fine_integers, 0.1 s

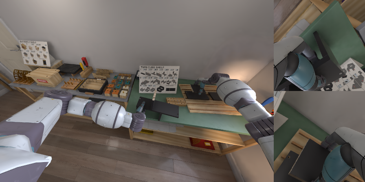R 907 -488 108, 1 -1 -100, 100 6 1, 104, tips 22 -3 154, 30 121 155, 6 122 155. L 599 36 125, 98 -18 0, 0 0 100, 10, tips 22 -41 153, 30 -71 154, 6 -71 154. Base. Camera 129 13 755, 70 12 -71, 17 -99 0
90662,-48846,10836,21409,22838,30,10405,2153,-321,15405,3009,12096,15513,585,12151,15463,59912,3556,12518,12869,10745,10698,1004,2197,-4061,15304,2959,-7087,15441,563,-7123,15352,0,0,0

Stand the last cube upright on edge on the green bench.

90690,-48812,10875,21409,22839,29,8906,2313,3982,15400,2953,9205,15711,588,10546,15468,60212,3068,12518,12857,10748,10686,0,2386,-5554,14878,2913,-6287,15232,628,-6662,15111,-262,459,-1
